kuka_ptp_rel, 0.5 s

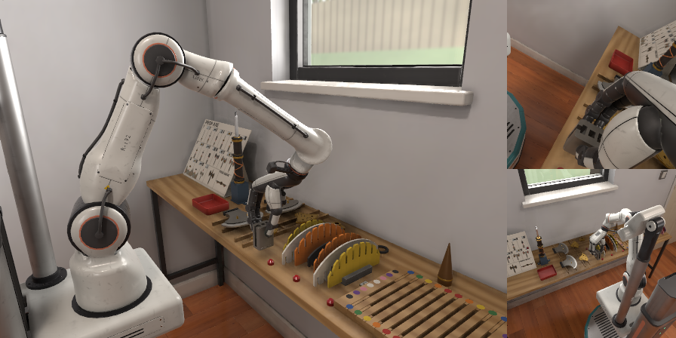R joints 14 19 108 7 91 -145, 481 10 91, -18 0 -98, -3 100 0, 29, tips 22 41 176, 34 91 178, 9 91 178, -14 60 79, -31 60 72. Torso joints 369. Base. Camera -50 -785 555, 51 81 -29, 84 -55 -4

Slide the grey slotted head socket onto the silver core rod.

PTP_REL {A1 -4.26, A2 -5.80, A3 0.53, A4 7.38, A5 -5.11, A6 16.34}
GRIP(14.0)
